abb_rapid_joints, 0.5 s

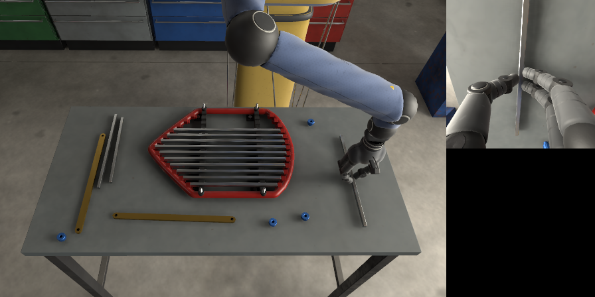R joints 79 -3 -113 83 -66 -9 -94, 645 222 877, 0 0 -100, 1 -100 0, 3, tips 0 -13 176, 15 13 177, -15 13 178. Torso joints 928. Base. Camera 1266 -232 1881, -59 1 -81, -1 100 1
MoveAbsJ [79.0,-3.4,-113.3,82.7,-66.2,-8.5,-94.1], vmax, fine, tool0;
g_MoveTo 3.5;
Set_thumb [0.0,-13.4,175.7];
Set_index [15.2,12.6,177.4];
Set_middle [-15.2,12.5,177.6];
Set_torso [928.1];
Set_base [0.0,0.0,0.0];

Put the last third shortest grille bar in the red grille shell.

MoveAbsJ [82.9,2.8,-108.7,95.0,-70.5,-9.6,-80.8], vmax, fine, tool0;
g_MoveTo 0.0;
Set_thumb [0.0,13.5,161.7];
Set_index [15.2,-8.0,166.9];
Set_middle [-15.2,-9.1,167.1];
